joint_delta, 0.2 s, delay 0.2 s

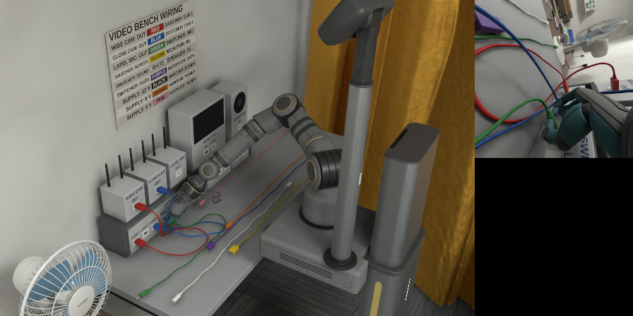R joints 42 72 56 105 -40 7 -79, 521 157 33, 46 6 -89, 2 100 8, 2, tips 16 28 91, 17 48 92, 5 37 53. Torso joints 591. Base. Camera -454 1285 1174, 46 -72 -52, -84 -54 0

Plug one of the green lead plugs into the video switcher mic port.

R498503502493500504499498t501513493i501488492m500500500 B500500500
